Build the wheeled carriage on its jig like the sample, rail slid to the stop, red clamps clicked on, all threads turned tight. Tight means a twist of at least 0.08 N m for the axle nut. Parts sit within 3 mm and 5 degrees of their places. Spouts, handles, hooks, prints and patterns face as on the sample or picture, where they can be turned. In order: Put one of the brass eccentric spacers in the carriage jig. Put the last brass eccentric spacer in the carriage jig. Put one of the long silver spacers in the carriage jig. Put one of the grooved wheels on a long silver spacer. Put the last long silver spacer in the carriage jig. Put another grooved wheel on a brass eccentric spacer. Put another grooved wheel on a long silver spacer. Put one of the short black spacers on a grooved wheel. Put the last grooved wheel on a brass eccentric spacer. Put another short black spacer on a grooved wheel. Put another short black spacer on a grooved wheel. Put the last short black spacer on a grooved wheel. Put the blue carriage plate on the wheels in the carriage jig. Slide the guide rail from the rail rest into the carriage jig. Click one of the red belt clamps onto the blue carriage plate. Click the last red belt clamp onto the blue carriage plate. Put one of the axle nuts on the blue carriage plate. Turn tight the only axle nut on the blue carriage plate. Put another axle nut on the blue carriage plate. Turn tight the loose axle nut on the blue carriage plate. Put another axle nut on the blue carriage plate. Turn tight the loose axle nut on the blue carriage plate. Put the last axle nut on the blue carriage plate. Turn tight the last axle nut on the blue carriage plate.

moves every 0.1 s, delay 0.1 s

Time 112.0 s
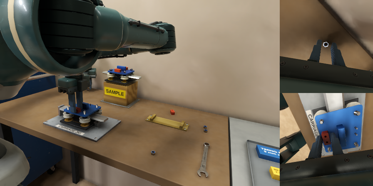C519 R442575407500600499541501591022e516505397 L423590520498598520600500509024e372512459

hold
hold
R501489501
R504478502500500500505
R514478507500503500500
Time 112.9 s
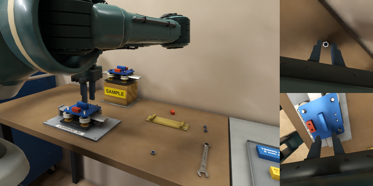C519 R455566413500600499552501585027e524500389 L423590520498598520600500509024e372512459

R552501525500516500500e523496471
R551501525500516500500
R551502525500516500500
R551504525500516500500
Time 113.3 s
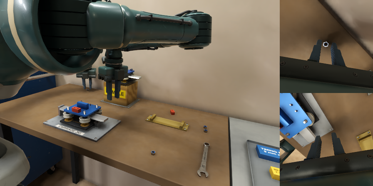C519 R478567423499600499571501571027e534498376 L423590520498598520600500509024e372512459

R551505525500516499500
R551506525500516499500
R551508525500516500500
R551509525500516500500
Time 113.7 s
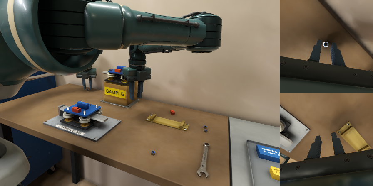C519 R500569432499600499585501552027e538500370 L423590520498598520600500509024e372512459

R551510525501516499500
R549511525501515499500
R549512524500515499500
R549512524500516499500
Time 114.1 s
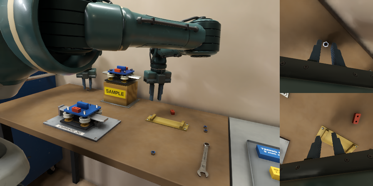C519 R522574442499600499595501531027e538502370 L423590520498598520600500509024e372512459

R547513524501515500500
R538518519501513500500
R526523514501510499500
R513525508500506499500
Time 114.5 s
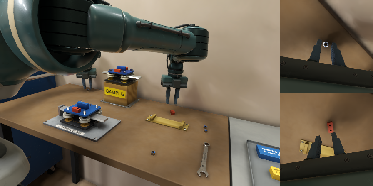C519 R540581450499600499599502510027e534507377 L423590520498598520600500509024e372512459

R504523504500502499500
R500514501
hold
hold
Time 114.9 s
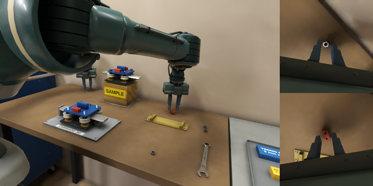C519 R542589451499600499600501507027e531512380 L423590520498598520600500509024e372512459

hold
R499505501
R499510501501501500500
R499511501
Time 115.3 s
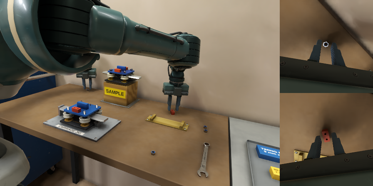C519 R542590451500600499600500507027e530512380 L423590520498598520600500509024e372512459

R500508500500500500500
R499504500
hold
R500500500500500500473
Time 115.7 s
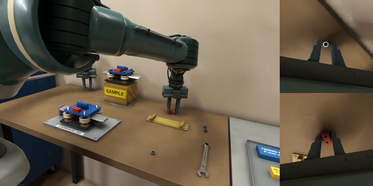C519 R542593451500600499600500506027e530514381 L423590520498598520600500509024e372512459

hold
hold
hold
hold
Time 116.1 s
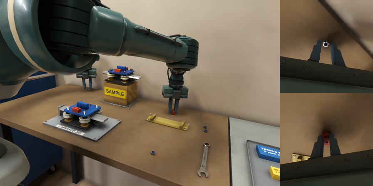C519 R542593451500600499600500506015e530514381 L423590520498598520600500509024e372512459

hold
R499488500
R497476499
R489467496500497500500e511479490
R479467492500494500500e512477489
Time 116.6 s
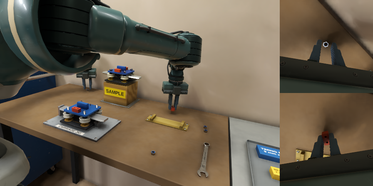C519 R541586451500600499600500507015e531511380 L423590520498598520600500509024e372512459

R467474488500490500500e511483488
R457483485500485501500
R450490484499483501500
R449493483499482500500
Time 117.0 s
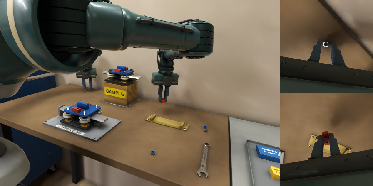C519 R526576446500600500597500524015e536504374 L423590520498598520600500509024e373512459

R447494482499482500500
R448494482500482501500
R448493483500482501500
R448493483500482501500
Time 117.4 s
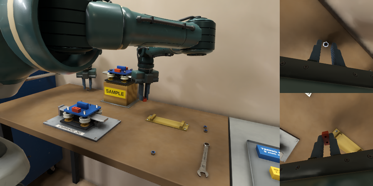C519 R503573440500600500587500549015e536502373 L423590520498598520600500509024e373512459

R448493483500482500500e492494513
R448494482500482500500e489493517
R448494482499482500500
R449494482499482500500
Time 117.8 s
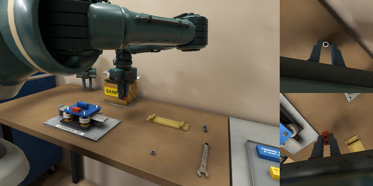C519 R481570433500600500571500570015e533500378 L423590520498598520600500509024e372512459

R448493483500482501500
R449494483500483501500
R454497485500484500500
R462501487500487500500
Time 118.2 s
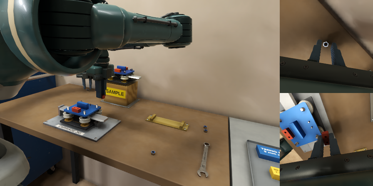C519 R459567426499600500550501586015e525499388 L423589520498598520600500509024e372512459

R475508491500492500500
R487514496500496501500
R496512499
hold
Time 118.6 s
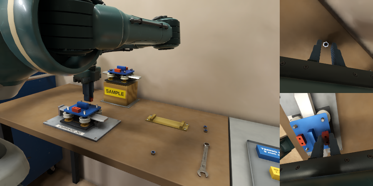C519 R449571424499600500541501591015e519501395 L423590520498598520600500509024e372512459

R500500500
hold
R500500500
R500501500499499499500
R500503500
R500504500
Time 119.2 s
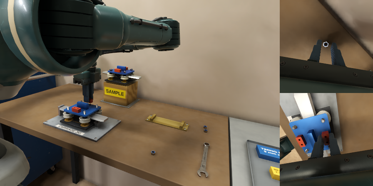C519 R449571424499600499540501592015e518502395 L423590520498598520600500509024e372512459

R501505500
R501505500
R500505500
R500503500
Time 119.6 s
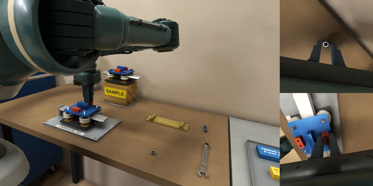C519 R449573424499600499540501592015e518503395 L423590520498598520600500509024e372512459

hold
R500500500
hold
R500501500
R500503500
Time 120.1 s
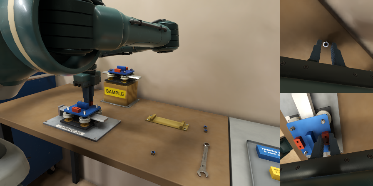C519 R449574424499600499540501592015e518504395 L423590520498598520600500509024e372512459

R500506500
R500507500
R500510500
R500513500
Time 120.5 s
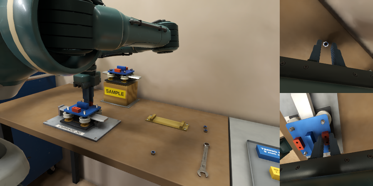C519 R449575424500600500540501592015e518504395 L423589520498598520600500509024e372512459

R500515500
hold
R500515500
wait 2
R500510500
R500506500 L500502502
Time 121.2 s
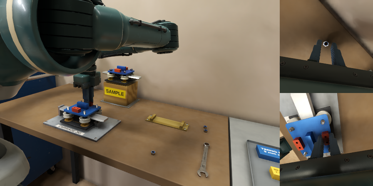C519 R449575424500600500540501592015e518504395 L423589520498598521600500509024e372512459

R500503500 L499506503
R500501500 L499510504500501500500
R500500500 L499507503
L500502501500501500500
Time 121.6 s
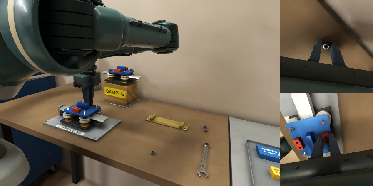C519 R449575424499600499540501592015e518504395 L423592521498598520600500508024e373514459

L500500500
R500500500500500499510 L500501500500500500476
R500500500500500499507 L500501500
hold
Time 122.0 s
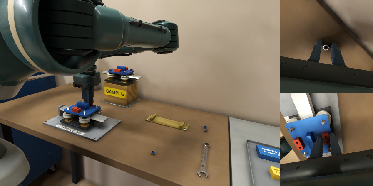C519 R449575424500600499540500592023e518504395 L423592521498598520600500508020e374514459

hold
hold
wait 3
R501490500 L501488497
R504480500500500500497 L502475492
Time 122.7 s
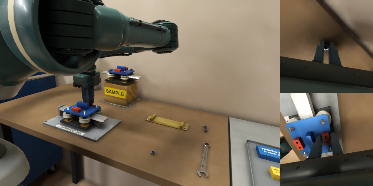C519 R449575424500600499540500592022e518504396 L423592521498598520600500508012e374514459

R513479500500501501500 L503466481500496500500
R523486499500503500500e519489485 L506466469500492500500
R537495500500504500500 L510474458500487500500
R548502500499505500500 L512484450499483500500
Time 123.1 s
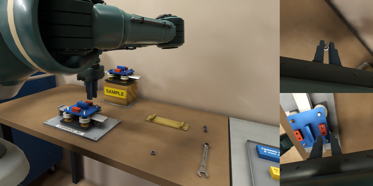C519 R455568423500600500542500591019e522500392 L424580514497598521599500513012e366505461

R554506500499506500500 L513491445499481501500e495486501
R555506500500507500500 L514492445499480501500
R555505500500506500500e525499464 L514493443499480500500
R555505500500506500500e521498465 L514492443500480500500
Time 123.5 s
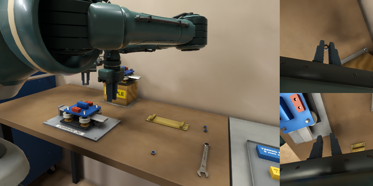C519 R476569423500600499549501587019e534500377 L428575491492598519592500539012e363499461

R554505500500506499500e518500467 L514493444500481500500
R554506500500506499500e514502470 L514493445499481500500
R554505501500506500500e512501471 L514493445499480500500
R554505501500507500500e510500473 L514493444499480500500
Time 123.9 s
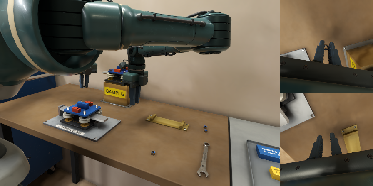C519 R499572422500600499557501582019e541500362 L433572467487598516578500563012e367497461

R554505500500507500500e507502477 L514493444500481500500
R554505500500506499500e506500481 L514493446500481500500
R555506500500506499500 L513495449500482500500
R554505501500506499500 L511499456499484500500
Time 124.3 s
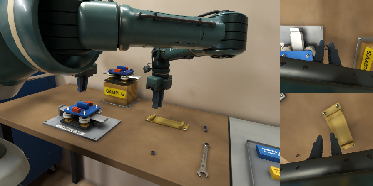C519 R523574421500600498564501576019e544500352 L438568443483598511557500582012e377496460

R554505501500506500500 L508507470499489500500
R554505500501506500500 L504513485
R554506500501506499500 L501511495500498499500
R554505501500506499500
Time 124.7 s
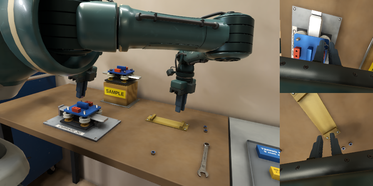C519 R546576420499600499571502570019e545501348 L441570429481598508543501590012e385499458

R550506501500506500500
R544508500500505500500
R531512500500503499500
R516514500500502499500 L500500500
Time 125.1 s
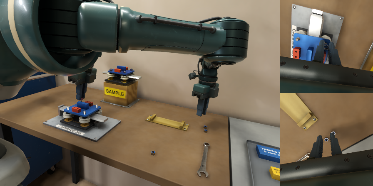C519 R567579419499600499577502564019e544504351 L441572429482598508542500591012e385500458

R506510500
hold
hold
hold
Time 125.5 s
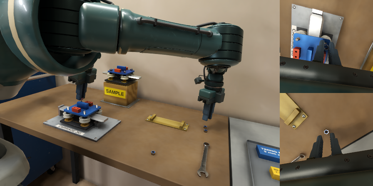C519 R572583419500600498578501563019e544506353 L441572429482598508542500591012e385500458

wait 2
L500501500
L499503500500500501500
L499505500
L499505500
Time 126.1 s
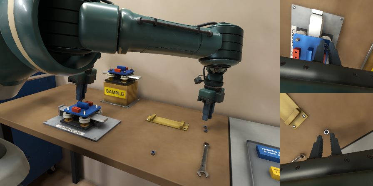C519 R572583419500600499578501563019e544506353 L440572429482598508542501591012e385500458

L500505500
L500505500
L500504500
hold
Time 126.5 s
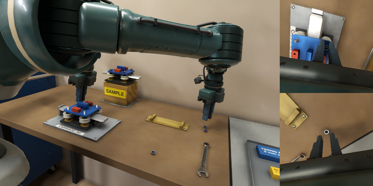C519 R572583419500600499578501563019e544506353 L440574429481598508542501591012e385501458

hold
L500500500
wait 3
L500500500500500500510
L500500500500500500508
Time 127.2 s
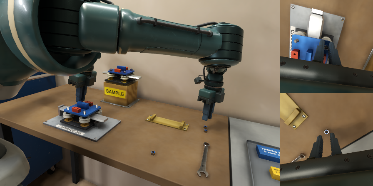C519 R572583419500600498578501563019e544506353 L440574429481598508542501591013e385501458

hold
hold
L501500500499500498500
L502500499497500493500
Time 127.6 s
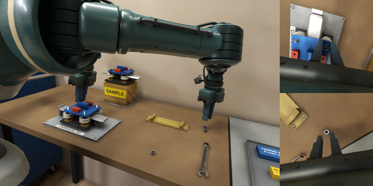C519 R572583419500600499578501563019e544506353 L440574429482598508542501591020e385501458

L503500498496500489500
L503500498495500487500
L503500499496500489500
hold
